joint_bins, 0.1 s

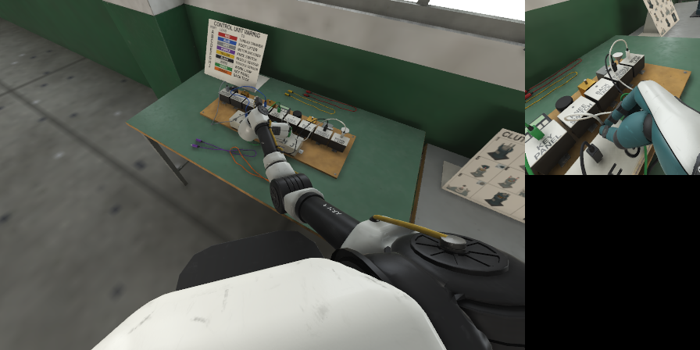R joints 41 -8 56 116 81 -44, 651 -240 101, 66 -34 -67, -41 -91 5, 0, tips 19 35 125, 17 49 125, 6 44 68, -10 41 61, -22 40 55. Torso joints 363. Base. Head -12 57. Camera 68 -15 689, 50 -11 -86, -21 -98 1

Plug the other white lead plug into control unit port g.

126 128 129 127 126 129 0 128 128 128 128 128 128 128 128 128 128 128 128 128 128 128 128 128 128 128 128 128
